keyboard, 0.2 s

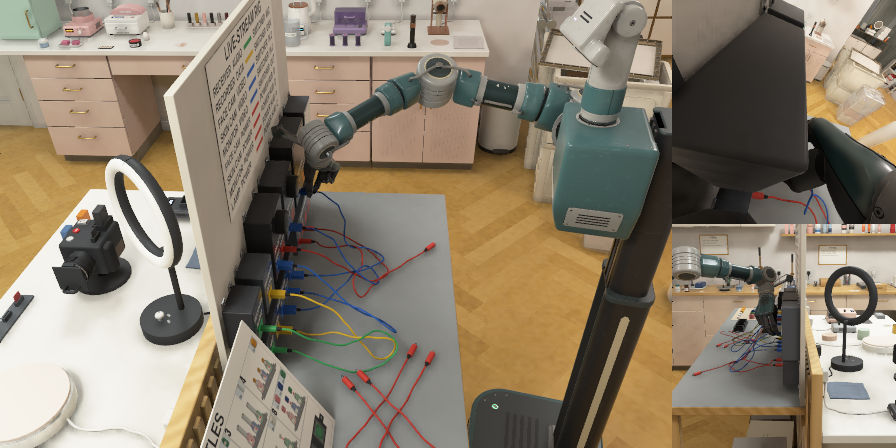R -92 793 1262, -27 96 1, 32 8 94, 10, tips 9 36 123, 25 62 126, 5 60 126, -10 43 56, -22 42 51. Base. Camera 972, -2 58 81, 100 3 0

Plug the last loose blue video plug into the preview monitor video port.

> a3 r1 s1 x10
